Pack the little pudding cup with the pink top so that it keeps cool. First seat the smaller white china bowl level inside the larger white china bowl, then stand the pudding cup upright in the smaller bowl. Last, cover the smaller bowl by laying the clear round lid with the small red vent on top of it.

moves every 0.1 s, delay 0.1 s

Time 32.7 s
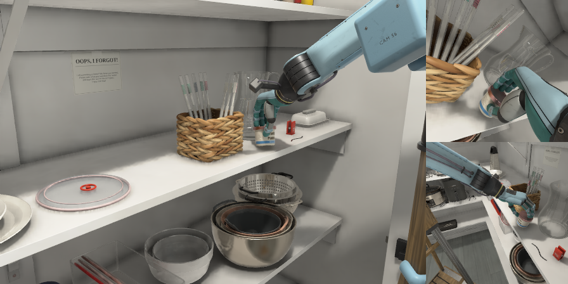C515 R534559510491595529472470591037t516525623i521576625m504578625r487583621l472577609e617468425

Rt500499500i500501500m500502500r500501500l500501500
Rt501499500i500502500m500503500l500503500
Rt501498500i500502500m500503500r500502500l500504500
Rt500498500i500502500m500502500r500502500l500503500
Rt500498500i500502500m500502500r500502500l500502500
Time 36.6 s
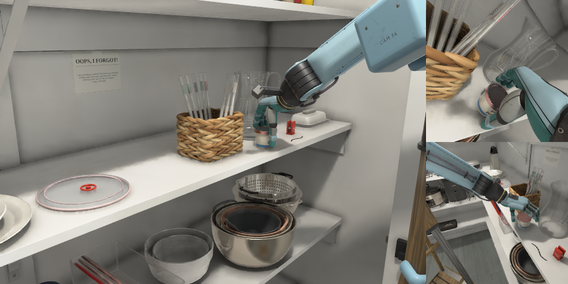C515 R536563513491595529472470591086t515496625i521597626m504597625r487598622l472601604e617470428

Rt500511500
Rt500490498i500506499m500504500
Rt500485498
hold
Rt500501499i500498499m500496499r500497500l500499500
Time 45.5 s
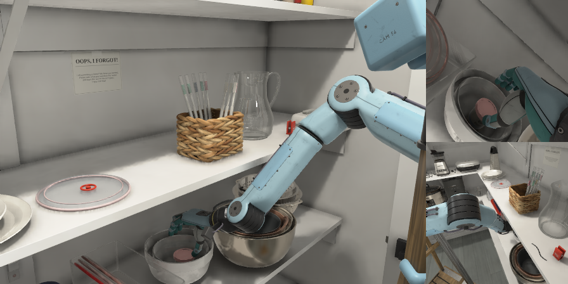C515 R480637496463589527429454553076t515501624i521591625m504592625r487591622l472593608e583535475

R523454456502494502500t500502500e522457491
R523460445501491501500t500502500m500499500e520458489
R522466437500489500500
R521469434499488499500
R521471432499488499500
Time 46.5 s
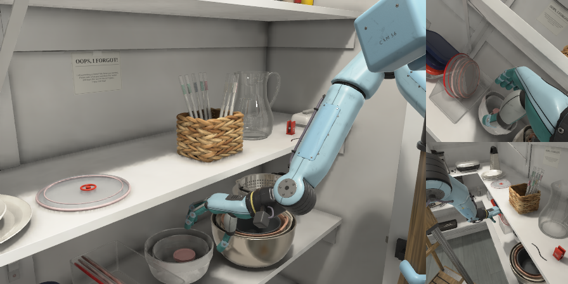C515 R496608450456588518418452532074t515502624i521591625m504592625r487592622l473592608e595504464

R513461436501489503500e508466473
R507454441501490505500e510466471
R499446451502492509500
R491440461503493512500
R483435471503495515500
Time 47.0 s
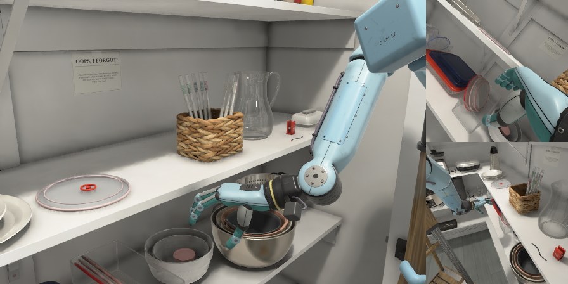C515 R499592427448585513418447520074t515502624i521591625m504592625r487592622l473592608e599491453

R477433479504497516500
R469435486503498516500
R461438492503498514500e502490488
R451447499502497511500e495499496
R443456506501496507500
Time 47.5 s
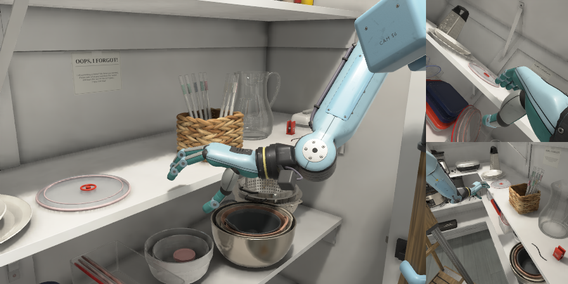C515 R487566420432572514429431514074t515502624i521591625m504592625r487592622l473592608e602482444

R435468513500496503500
R431477518500495499500
R428483521500496497500
R428487522499495495500
R428489522499496495500
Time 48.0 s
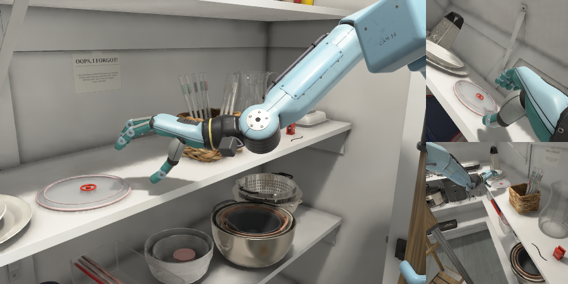C515 R461555426430571510430429510074t515502624i521591625m504592625r487592622l473592608e595485445

R428492522499496495500
R431499519500497496500
R435506515500497497500
R446512510e457534500
R459513506
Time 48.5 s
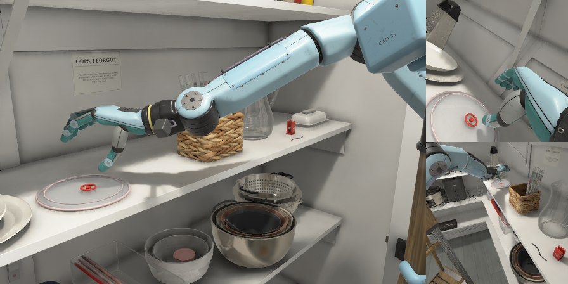C515 R434554433434575506425434507074t515502624i521591625m504592625r487592622l473592608e578495444

R476511502
hold
R497502499
hold
hold
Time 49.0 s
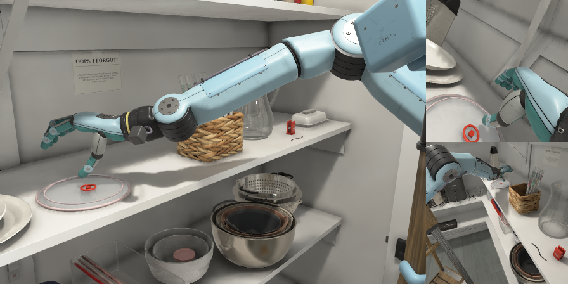C515 R425557435435575506425434506074t515502624i521591625m504592625r487592622l473592608e569503444

hold
hold
hold
R502498500
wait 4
R501500499
R501503499
R501505499
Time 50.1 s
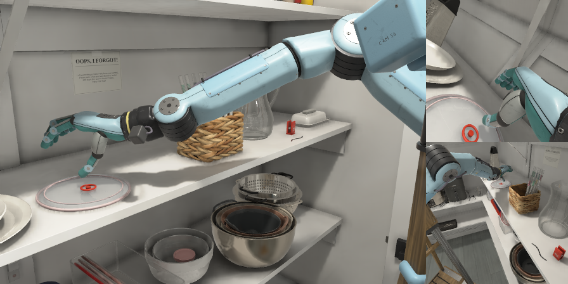C515 R426557435434575506425434506074t515502624i521591625m504592625r487592622l473592608e569503444

R501506499
R501507499
R501507499
R501507499500500501500
R501507499
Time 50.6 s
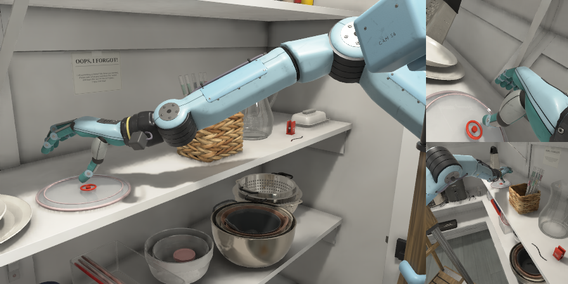C515 R425560435434575506425434506074t515502624i521591625m504592625r487592622l473592608e568504445

R501499499500500500500
hold
Rt500497500
hold
Rt500498500
hold
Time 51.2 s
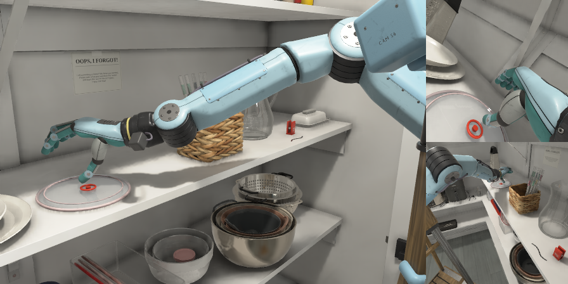C515 R425560435434575506425434507074t515503624i521591625m504592625r487592622l473592608e568504445

hold
R502501499
R502503499
R506503497t500498500
R510503494
R519503488
R527501483t501493499
R533501480t501491499
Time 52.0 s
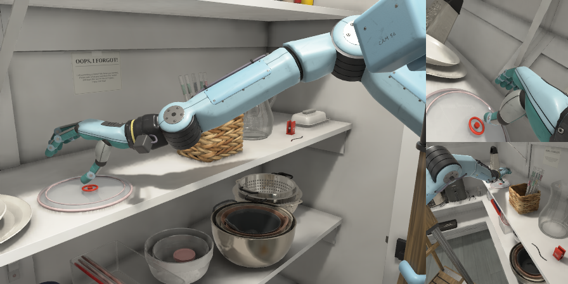C515 R429561433434575506425434506069t514508625i521591625m504592625r487592622l473592608e570504446

R536501479t502489499
R536501478t502489499
R535501479500500500500t502488499
R529501482t502488499
R523500487t502487498
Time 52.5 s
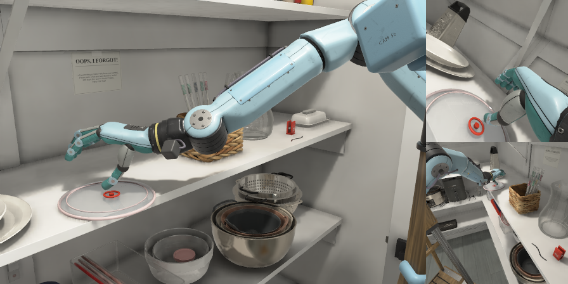C515 R442560425434575506425434506071t514506625i521591625m504592625r487592622l473592608e577496445

R514496491
R508490494t502487498
R504485497t502488499
R502481499
R501484500t500503501
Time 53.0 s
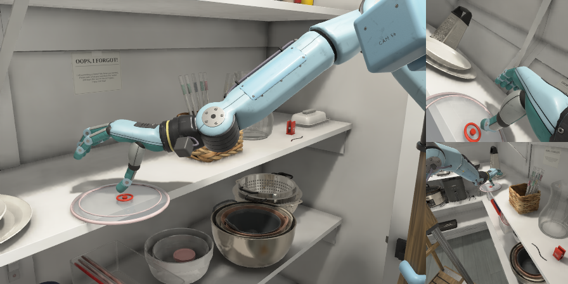C515 R446558422434575506425434506083t516493623i521591625m504592625r487592622l473592608e581492443

R501489500t499509501e504497500
Re502500502
Rt499506500
R501499499
Rt499501500
hold
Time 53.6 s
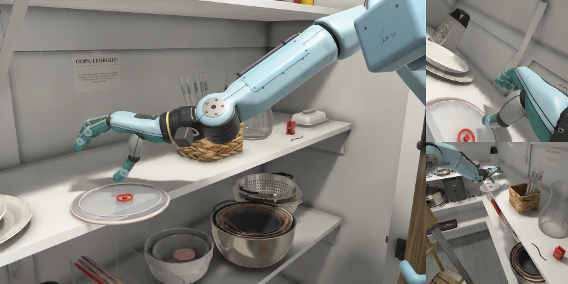C515 R446555423434575506425434507074t515502624i521591625m504592625r487592622l473592608e583490442

hold
R500500498
hold
hold
R501499499
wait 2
R511501494500500504500t500505500i500495500m500496500r500497500l500496501
R522503488500500508500t500509500i500492500m500493500r500493500l500493501
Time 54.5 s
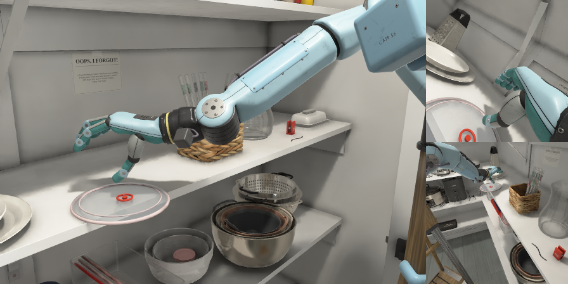C515 R446555422434575506425434507074t515502624i521591625m504592625r487592622l473592608e582490442

R538505480501500513500t500511500i500489500m500490500r500490500l499491500
R549505476501499517500t500511500i500489500m500489500r500489500l499493499
R558505474502498519500t500504500i500495500m500490500r500490500
R562504476501497520500t500503500i500495500m500495500r500495500l500500499e519513527
R564503479501496520500t500503500m500497500r500497500l500498500e519516528
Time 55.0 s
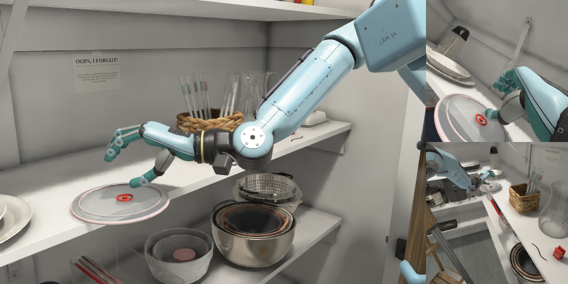C515 R461556415421561507439421505047t515515624i521577625m504577625r487577622l473579609e588492448

R564504483501495519500r500498500e517520529
R557510486501495519500t500501500
R547520490500496519500t500506500i500497500m500498500
R530532494500497519500t500502500i500499500m500499500
R514541497500498517500t500505500i500498500m500498500
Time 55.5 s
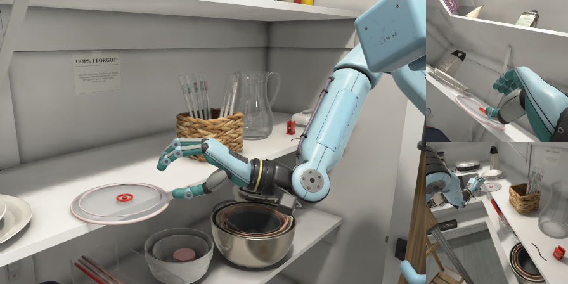C515 R483560409408539502461408501039t515520624i521573625m504574625r488575622l473577609e592500459

R497540501500499514500t500499500i500501500m500501500
R484533503500500511500m500501500
R476520505
R475509505
R482502503
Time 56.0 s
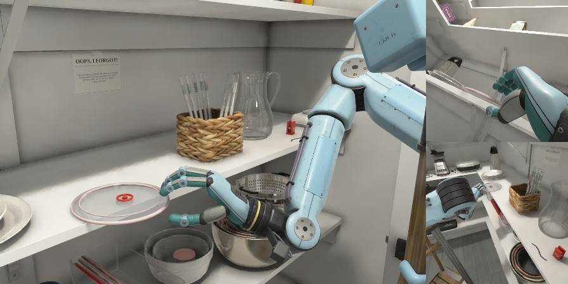C515 R480572410403523502477403501040t515520624i521574625m504575625r488575622l473577609e580523468

hold
R497499500
hold
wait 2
R498499500t500503500i500497500m500497500r500496500l500497500
R496499500t500505500i500496500m500495500r500495500l500496500
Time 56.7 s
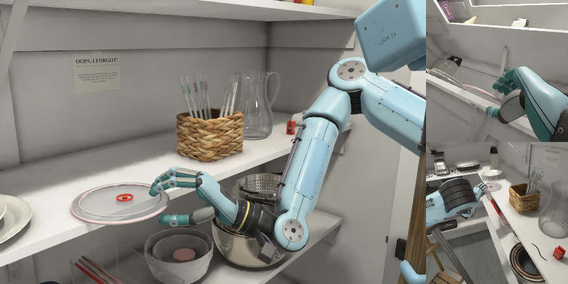C515 R476572411403523502477403501040t515520624i521574625m504575625r488575622l473577609e578524467

R496499500i500496500r500495500l500496500
Rt500504500i500496500m500495500r500495500l500496500
Rt500503500i500496500m500495500r500495500l500495500
Rt500503500i500496500m500495500r500495500l500495500
Rt500504500i500496500m500495500r500494500l500495500
